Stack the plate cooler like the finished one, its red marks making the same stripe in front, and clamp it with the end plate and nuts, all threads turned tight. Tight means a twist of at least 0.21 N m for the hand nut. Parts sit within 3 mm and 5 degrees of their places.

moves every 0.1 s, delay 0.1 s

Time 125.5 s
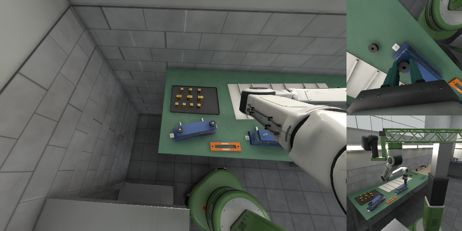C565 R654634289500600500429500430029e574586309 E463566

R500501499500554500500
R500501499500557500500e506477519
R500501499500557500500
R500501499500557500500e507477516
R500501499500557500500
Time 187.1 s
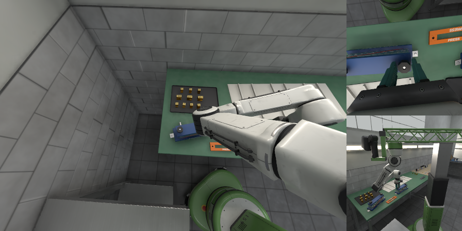C565 R612636291500600499401500486040e531597292 E463566

R500500500500471500500e499495508
R500500500500488500500
hold
hold
hold
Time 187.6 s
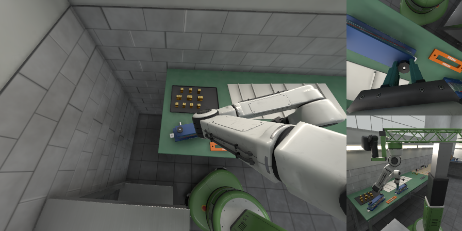C565 R612636291500600500418500443029e531597292 E463566

hold
hold
R500499500500517500500e498486521
R500500500500536500500
R500500500500550500500
R500500500500557500500e503467541
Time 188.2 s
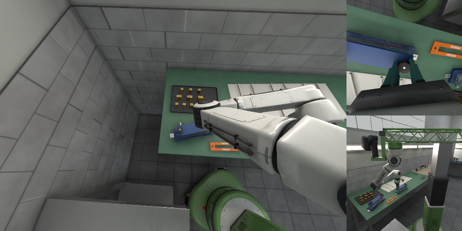C565 R612636291500600500404500473029e530592299 E463566

R500500500500561500500
R500500500500562500500
R500500500500561500500e511463534
R500500500500561500500
R500500500500561500500
